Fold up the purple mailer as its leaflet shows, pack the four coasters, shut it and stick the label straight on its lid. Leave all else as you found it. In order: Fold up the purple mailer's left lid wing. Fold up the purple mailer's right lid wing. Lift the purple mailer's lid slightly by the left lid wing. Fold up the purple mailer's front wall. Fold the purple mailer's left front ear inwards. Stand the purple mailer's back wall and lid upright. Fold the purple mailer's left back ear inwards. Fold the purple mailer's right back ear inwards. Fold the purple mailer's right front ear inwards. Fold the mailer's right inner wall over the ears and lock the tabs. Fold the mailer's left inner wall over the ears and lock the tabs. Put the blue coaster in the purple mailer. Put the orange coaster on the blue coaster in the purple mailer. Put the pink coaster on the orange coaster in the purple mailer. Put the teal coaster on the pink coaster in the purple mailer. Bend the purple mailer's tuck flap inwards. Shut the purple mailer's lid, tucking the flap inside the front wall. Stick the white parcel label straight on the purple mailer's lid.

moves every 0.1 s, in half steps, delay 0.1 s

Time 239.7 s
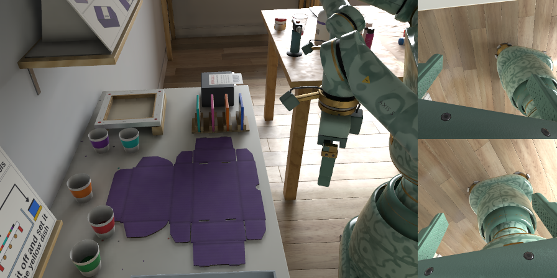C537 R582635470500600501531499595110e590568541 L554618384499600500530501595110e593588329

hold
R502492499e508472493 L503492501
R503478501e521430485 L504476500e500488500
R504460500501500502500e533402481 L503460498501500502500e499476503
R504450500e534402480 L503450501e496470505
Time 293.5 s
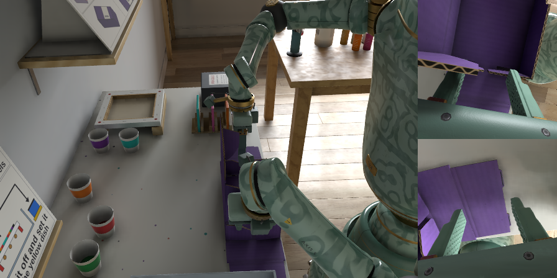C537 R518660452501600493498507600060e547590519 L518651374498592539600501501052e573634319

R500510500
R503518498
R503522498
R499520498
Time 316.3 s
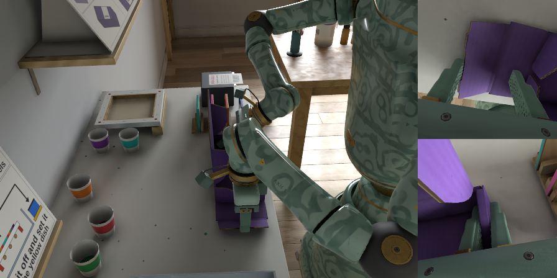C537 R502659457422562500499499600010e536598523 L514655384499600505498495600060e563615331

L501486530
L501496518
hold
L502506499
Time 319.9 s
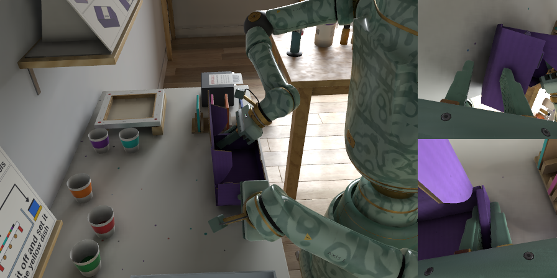C537 R502659456422562500499499600010e536598523 L514651389484568571499428569036e589626324

L500496532515516486500
L500496535504510491500
L498498536491504496500
L500500535480498502500e478502513
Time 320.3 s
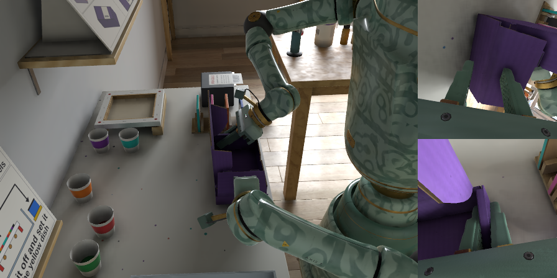C537 R502659456422562500499499600010e536598523 L514650396498560580499420560036e582627328

L501504537470494504500e477500512
L500504532466494506500
L500502519477496504500
L499502510490498503500
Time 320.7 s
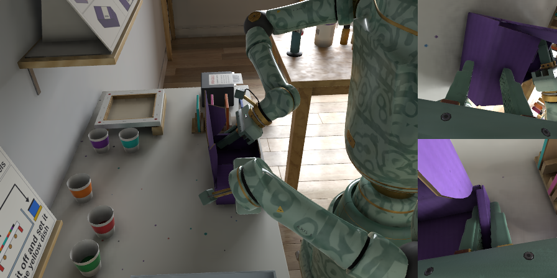C537 R502659456422562500499499600010e536598523 L514649402495574567499432574036e577626330

L499502503
hold
L500504500498498501500
L499506503488494507500
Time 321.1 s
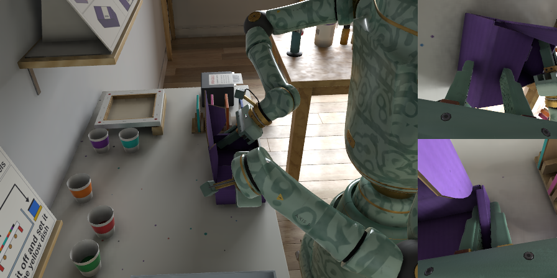C537 R502659456422562500499499600010e536598523 L514649403493576564499435576036e576626330

L498506504477490516500
L496506505471488522500
L495506503471488522500
L495506503471486522500
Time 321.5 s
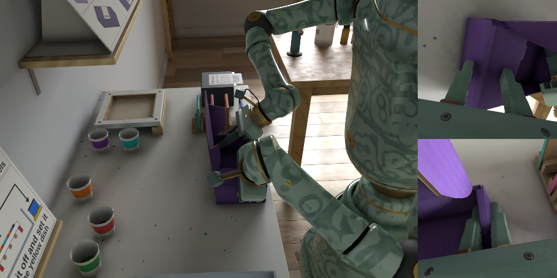C537 R502659456422562499499500600010e536598523 L513650404482583553500446584036e576626330

L494504501472486523500
L494504501472488523500
L491504501472490523500
L491506501473492525500e496522528
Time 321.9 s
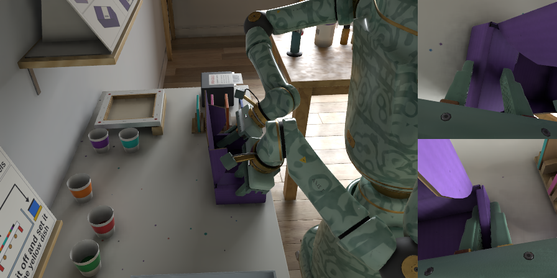C537 R502659456422562500499500600010e536598523 L513651405463587533499464593036e574627333

L488506500471494526500
L488508500471494526500
L486508499473496525500
L478510499475496524500
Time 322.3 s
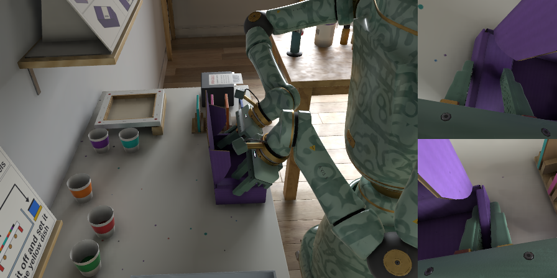C537 R502659456422562500499500600010e536598523 L510652405446583513499484599036e573632339

L471512498477498523500
L467514496477498520500
L468518493480500517500
L479522492483500510500
